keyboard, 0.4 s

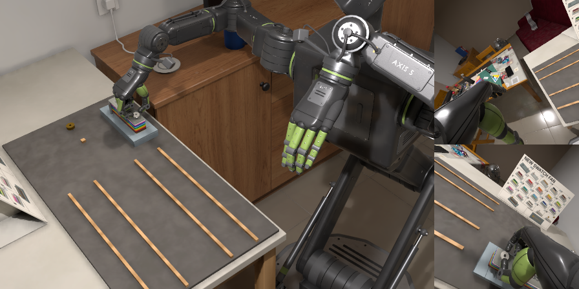R -293 1027 1325, 2 100 -10, -81 -4 -59, 8, tips 18 27 107, 18 56 109, 7 44 68, -10 41 60, -21 41 54. L 127 755 857, 0 100 0, 67 0 74, 96, tips 15 12 123, 21 -106 124, 4 -106 125, -13 -107 122, -28 -104 102. Base. Camera 1945, -4 65 76, 100 6 0

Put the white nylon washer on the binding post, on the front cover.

R> f8 x4
